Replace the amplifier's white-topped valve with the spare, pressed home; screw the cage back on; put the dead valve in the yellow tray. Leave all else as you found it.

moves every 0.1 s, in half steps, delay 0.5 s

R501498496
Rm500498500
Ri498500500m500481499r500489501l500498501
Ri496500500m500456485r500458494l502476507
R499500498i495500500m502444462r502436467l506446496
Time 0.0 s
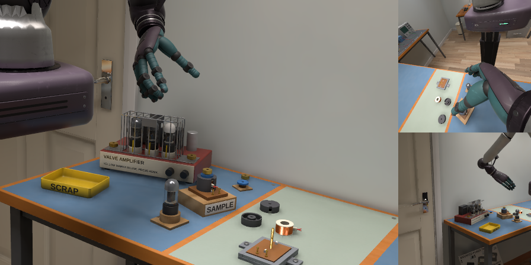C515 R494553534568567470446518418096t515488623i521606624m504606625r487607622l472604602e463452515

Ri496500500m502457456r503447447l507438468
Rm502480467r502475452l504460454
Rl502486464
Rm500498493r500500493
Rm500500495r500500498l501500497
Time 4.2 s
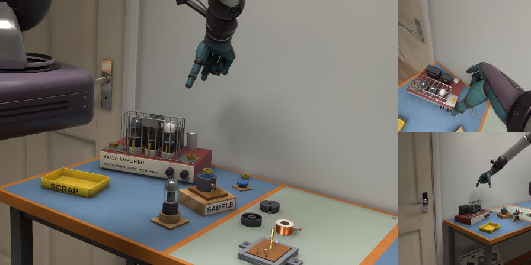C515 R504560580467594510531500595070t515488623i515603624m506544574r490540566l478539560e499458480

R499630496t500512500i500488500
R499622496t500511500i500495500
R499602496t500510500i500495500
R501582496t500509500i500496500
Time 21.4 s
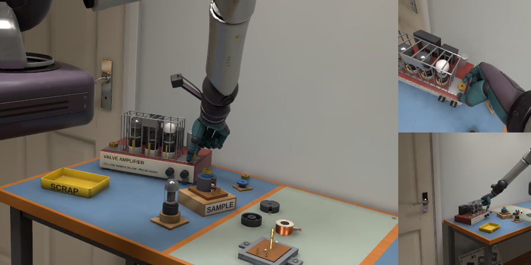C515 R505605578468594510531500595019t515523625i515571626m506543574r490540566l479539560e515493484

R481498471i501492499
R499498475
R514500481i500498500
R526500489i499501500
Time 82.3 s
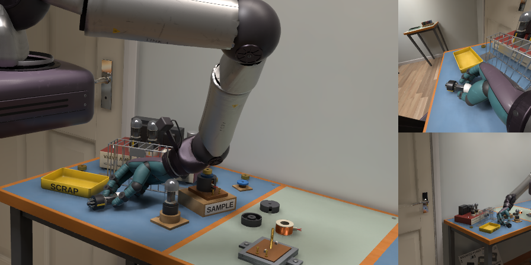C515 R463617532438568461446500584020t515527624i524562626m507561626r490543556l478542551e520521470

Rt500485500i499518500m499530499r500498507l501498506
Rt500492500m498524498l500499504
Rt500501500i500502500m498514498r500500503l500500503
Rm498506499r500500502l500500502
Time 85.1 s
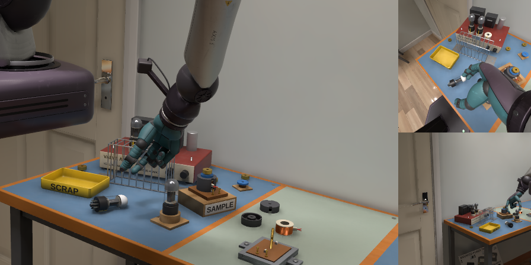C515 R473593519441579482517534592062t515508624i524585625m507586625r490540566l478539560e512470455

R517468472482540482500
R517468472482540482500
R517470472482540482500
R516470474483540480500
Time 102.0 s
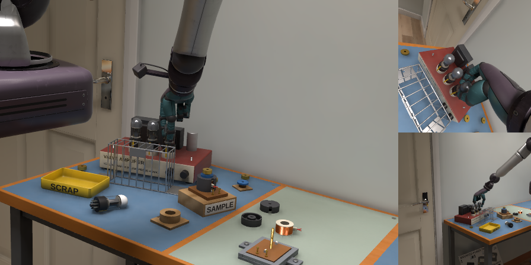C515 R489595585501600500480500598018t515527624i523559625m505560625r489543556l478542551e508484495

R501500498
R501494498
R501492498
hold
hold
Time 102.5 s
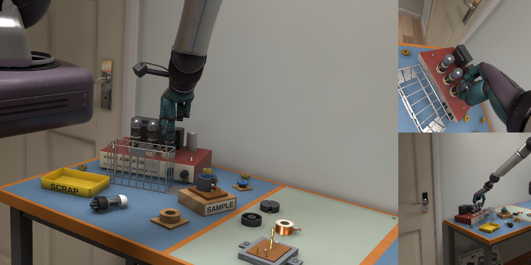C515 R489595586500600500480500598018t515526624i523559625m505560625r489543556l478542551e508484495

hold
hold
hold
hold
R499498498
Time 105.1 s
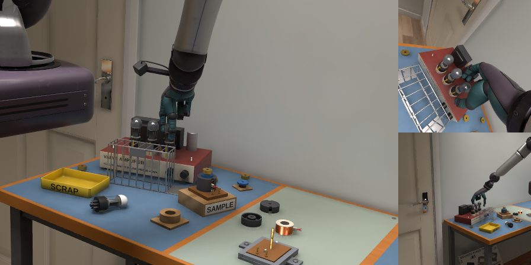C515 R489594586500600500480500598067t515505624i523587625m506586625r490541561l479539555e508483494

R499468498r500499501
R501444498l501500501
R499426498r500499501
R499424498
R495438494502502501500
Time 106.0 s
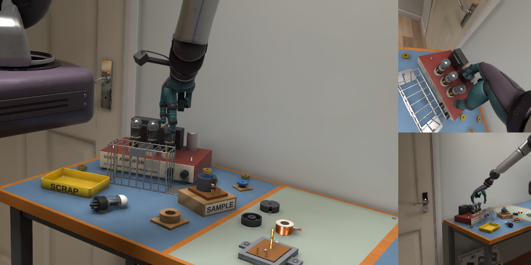C515 R489583585500600500480500598068t515505624i523588625m506588625r490540566l479539560e508477490

R462512451513534498500e329390605
R462508447511542497500e324416600
R467508444506546500500e349446578
R470510445498546501500e376466559
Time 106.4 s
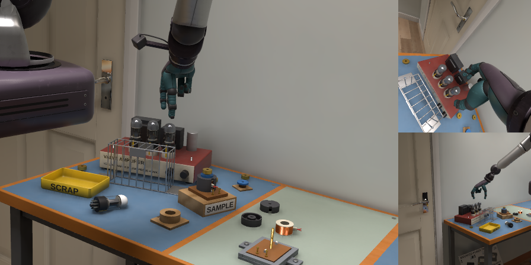C515 R487579583501600503485497599068t515505624i523588625m506588625r490540566l479539560e502468491

R475510451493542504500e404480540
R477510458488534505500
R481510467488526505500
R484510476490518505500
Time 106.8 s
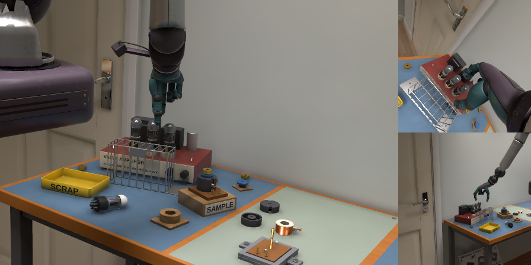C515 R481582577502600508502492600068t515505624i523588625m506588625r490540566l479539560e476452507

R490518484
R495528490
R498532493498502501500
R499528496
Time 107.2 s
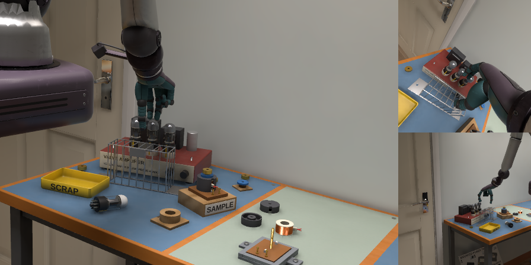C515 R476583569501600504525496597068t515505624i523588625m506588625r490540566l479539560e463449513

R499520498
hold
hold
hold
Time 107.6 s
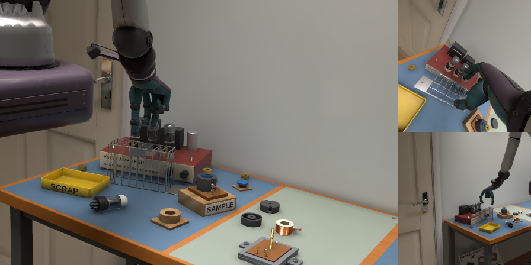C515 R475587567499600501531500595068t515505624i523588625m506588625r490540566l479539560e461452516

hold
hold
hold
R501508496501500498500
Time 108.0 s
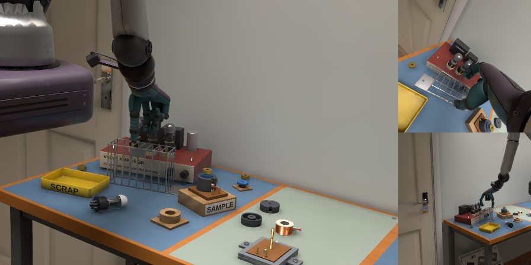C515 R474590567499600500531500595068t515505624i523588625m506588625r490540566l479539560e461454518

R503520497
R502534499
R502538499
R502534499
R502524499
R501514496
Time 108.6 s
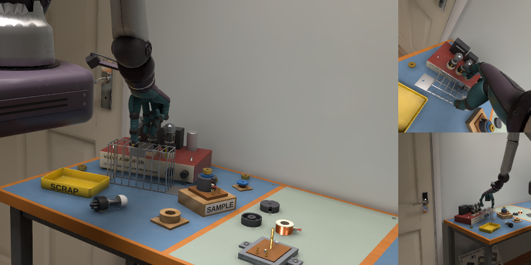C515 R475592567500600500531500595068t515505624i523588625m506588625r490540566l479539560e461455519

hold
hold
hold
Rt500506500i500495500m501495500
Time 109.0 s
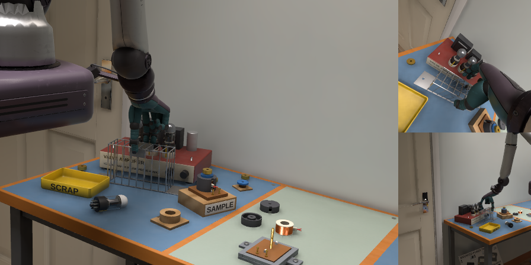C515 R475597567500600500531500595068t515505624i523588625m506588625r490540566l479539560e462460522

hold
Ri500495500m500495500
Rt500505500i501495500m500495500
Ri501495500m500495500
Rt499504500i500495500m500495500
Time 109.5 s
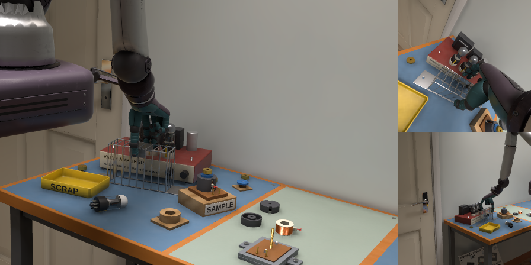C515 R475598567500600500531500595068t515505624i523588625m506588625r490540566l479539560e463461523

Rt500499500i500495500m500495500
Ri500495500m500495500
Rt500499500i500495500m500499500
Rt500507500i500499500m500499500l500500499
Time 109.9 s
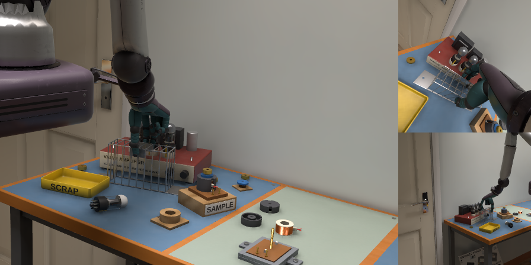C515 R475598567500600500531500595055t516512624i524582625m506581625r490540566l479539560e463461523

Rt500515499i499498500m500497499r500500497l500500497
Rt501519498i499495499m500493498
Ri499493499r500500497
R500492500500498500500t501517497i499491498m500490497r500500497l501501497
R500484500
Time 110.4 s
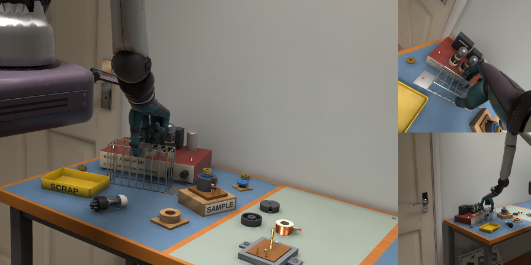C515 R475598567500600500531500595050t515511624i524576626m506577626r490540566l479539560e463461523

R499474498r500500497
R499468496t501517498m499491498r500501497l500500498
R499470498
R501474498r500501497l500500498
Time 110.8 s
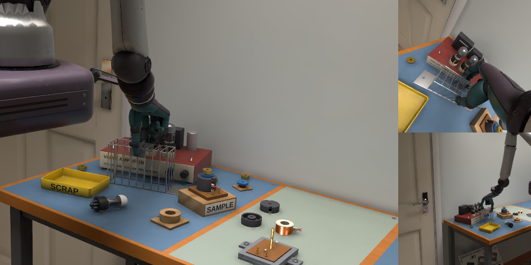C515 R475598567500600500531500595047t515514624i524577625m507577625r490540563l479539557e463461523

R501482498
hold
Ri500492499r500501498l500501499
hold
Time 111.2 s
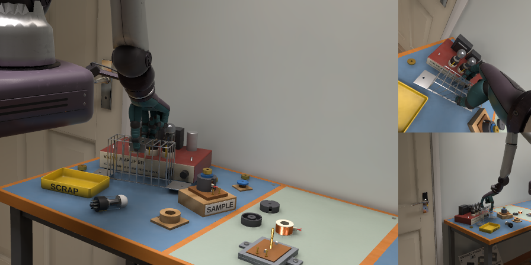C515 R475594567500600500531500595047t515514624i523576625m506576625r490541559l479540554e462457520

hold
hold
hold
R499478498
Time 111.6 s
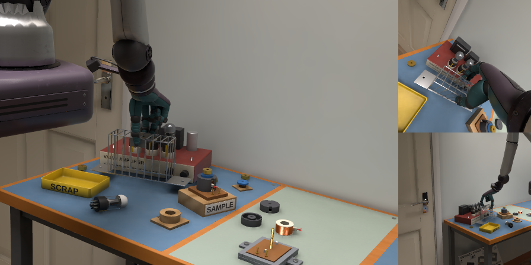C515 R475592567500600500531500595047t515514624i524576625m506576625r490542557l478541552e462455519

R498456499
R499424510500500500500
R500398521
R506380542
R510376557499500502500
R515384569
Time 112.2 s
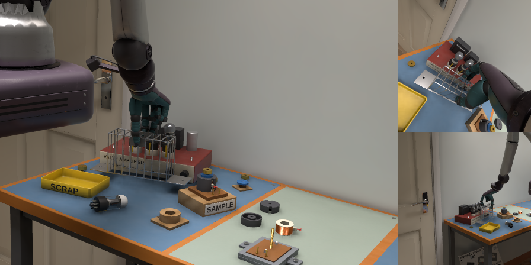C515 R475590567500600500531500595047t515514624i524576625m506576625r490542556l478541552e461453518

R516398572
R516420565
R515440555
R511464541
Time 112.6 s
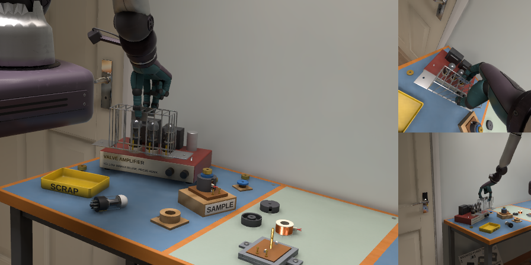C515 R476570575500600500531500595047t515514624i524576625m506576625r490542556l478541552e457443507

R508486529
R505522518
R503556509
R503582503
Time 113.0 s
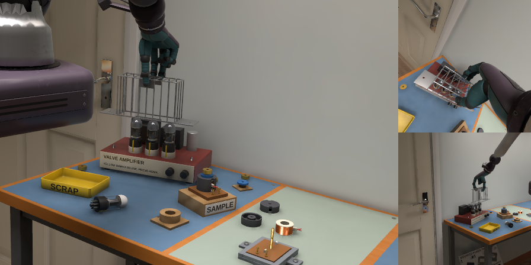C515 R478559584499600499531501595047t515514624i524576625m506576625r490542556l478541552e457439502

R502596501
R501596498
R499588496
R499568496
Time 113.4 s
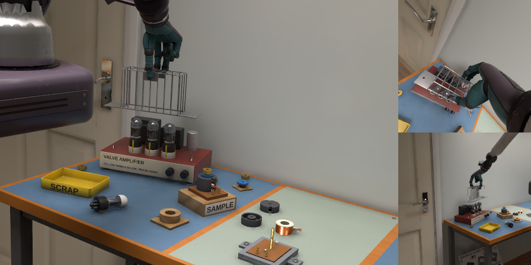C515 R479561589499600499531501595047t515514624i524576625m506576625r490542556l478541552e458442506

R501546496
R501524496
hold
hold
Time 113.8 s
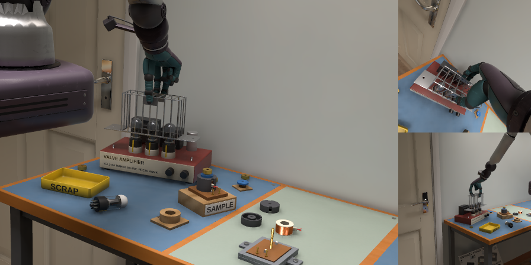C515 R479576589499600499531501595047t515514624i524576625m506576625r490542556l478541552e460451515

hold
hold
hold
hold
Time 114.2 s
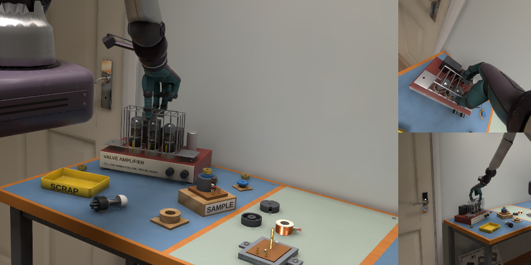C515 R479583589499600499531501595047t515514624i524576625m506576625r490542556l478541552e461455519

hold
hold
R501498496
R502498494499502502500
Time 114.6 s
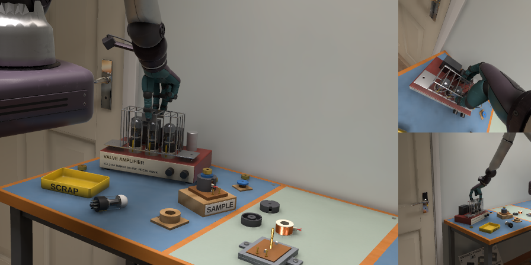C515 R479583589499600499531501595047t515514624i524576625m506576625r490542556l478541552e461455519

hold
R502500494
R501502496500500500500t500517497i499492499r499501500l500501499
R501506496
R501508498
R501508498
R501510496
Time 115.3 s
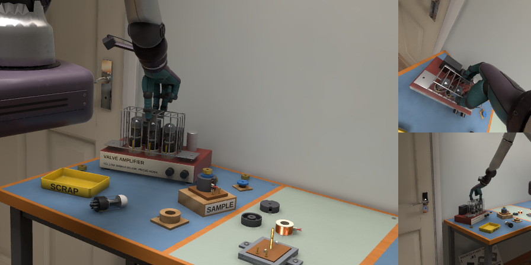C515 R479583589498600499531501595047t515514624i524576625m506576625r490542556l478541552e461455519

R501510496
hold
hold
hold
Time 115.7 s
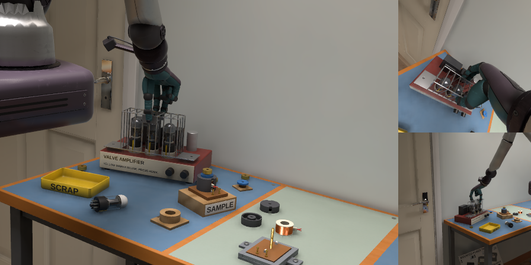C515 R480584589499600499531501595047t515514624i523576625m506576625r489543556l478542551e461456520

hold
hold
hold
hold
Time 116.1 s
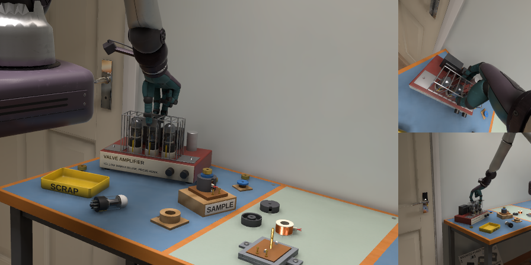C515 R480586589499600499531501595047t515514624i523576625m506576625r489543556l478542551e462457520

R501498498
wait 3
Rt500511499i500495499m500495499
R499500496t500502500i500499500m500499500
Rt500498500i500502500m500502500
Rt500497500i500504500m500504500
Rt500493500i500509500m500509500r500499501l500499501
R501500498t500491500i500511500m500511500r500498504
Rt500495500i500508500m500508500r500499504l500499504
Rt500499500r500499507l501498506
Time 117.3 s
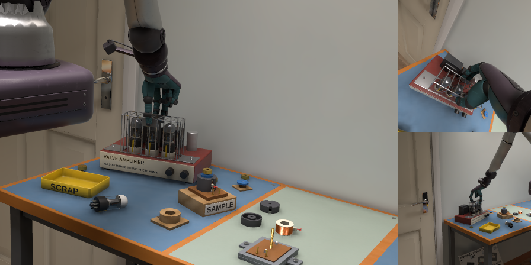C515 R480586589499600499531501595050t515512624i524577625m506577625r489543556l478542551e462457520

hold
Rr501499505l501500503
R499494498l501500502
R499488498r500500502
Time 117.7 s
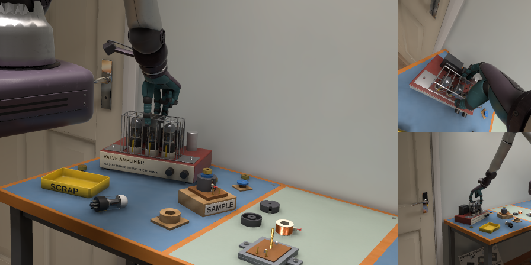C515 R480586589499600499531501595068t515504624i524587625m506587625r490541559l477541552e462457521

R499478496
R501464496l500500501
R501456496
R501460498
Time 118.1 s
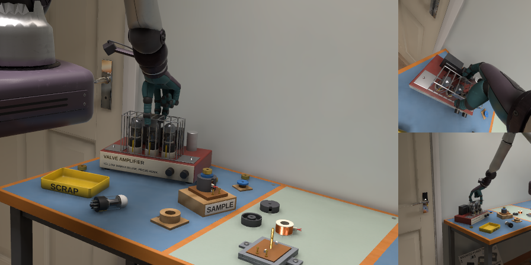C515 R480586589499600499531501595068t515505624i524588625m506588625r490540565l478540558e462457521

R501470498
R501482498
hold
hold
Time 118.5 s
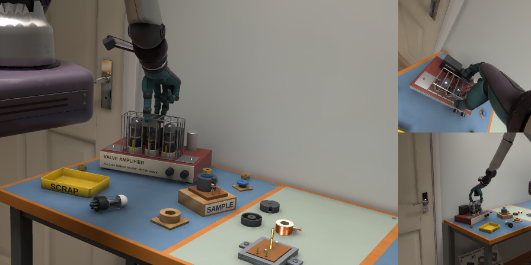C515 R480582589499600499531501595068t515505624i524588625m506588625r490540566l479540559e461454518

hold
hold
Rt500499500i499502500m500497499
Rt500494501i497507501m499480492
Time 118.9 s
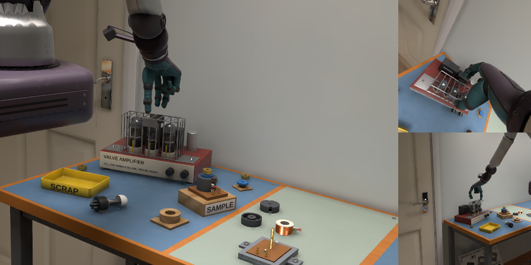C515 R480578589499600499531501595068t515505624i524588625m506588625r490540566l479540559e461452516

Rt500488500i494513500m499463475
Rt500485499i493515499m500462459
Rt501488498m501475459
Rm501491474
hold
Rm500500496
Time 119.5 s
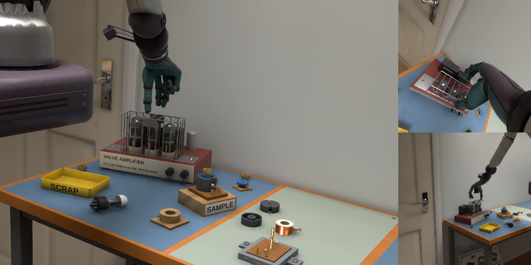C515 R480578589499600499531501595067t515499625i521596626m505568617r490540566l479540559e461452516

Rt500503501i499497501
R490490497496502499500t499512501i499488501
R480482496490502497500
R457470498481506492500t500513500i500489500
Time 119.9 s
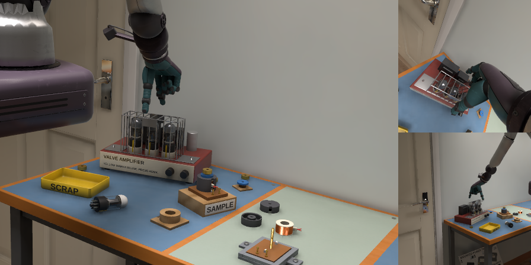C515 R480578589499600499531501595071t515488623i516604624m506544576r490540566l479540559e461452516

R436462498473508486500t500511500i500490500
R415466498466512480500t500513500i500489500
R402478498466512473500t500504500i500499500e298520519
R397502496469514466500t500508500i500495500m500500499r500500499e292548519
R395528496475514459500t500504500i500496500m500499500r500499500
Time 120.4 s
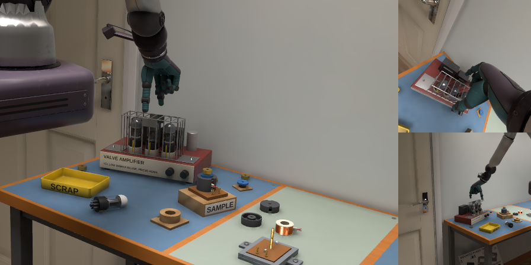C515 R478577589499600496532504595054t515499624i515592626m506544574r490540566l479540559e454450517

R397556494482512455500i500496500
R401578496487510452500i500498500
R410594494493508452500t501508499i501492499m500500498r500501498l500500499
R421600493499506456500t501500500i500498500m500501500r500501500l500499500
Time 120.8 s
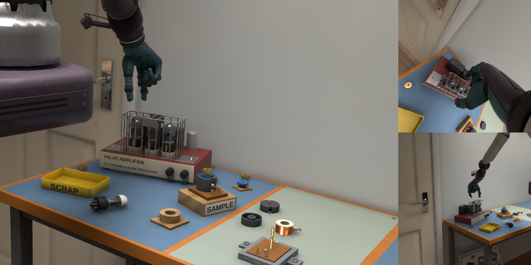C515 R465572588509597478539517591039t515510624i515584626m506544574r490540566l479540559e423451521

R437594494501504461500t500499500i500501500
R452580494503502470500t500497500m500500501r500500501
R466562494502502478500i500502500
R476548495503500484500
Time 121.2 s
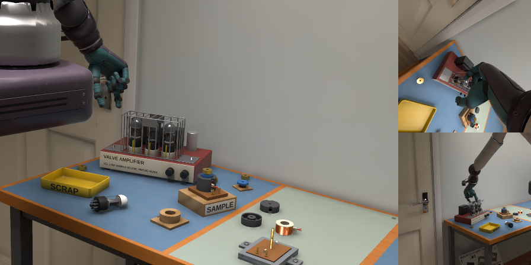C515 R449582587530589465549517585032t515514624i515580626m506543574r490540566l479540559e391471523

R485550495502500488500
R485560495503500490500
R489566497
R492562498501500496500
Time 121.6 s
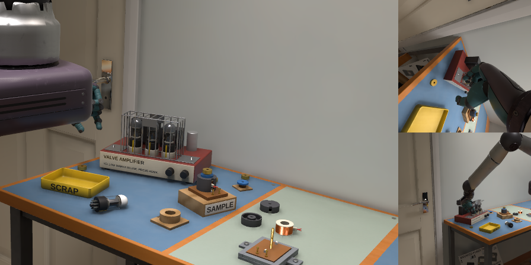C515 R439596587547581464554505584032t515515624i515579626m506544574r490540566l478539559e375494520

R499548498
R501534496
R501520496
hold
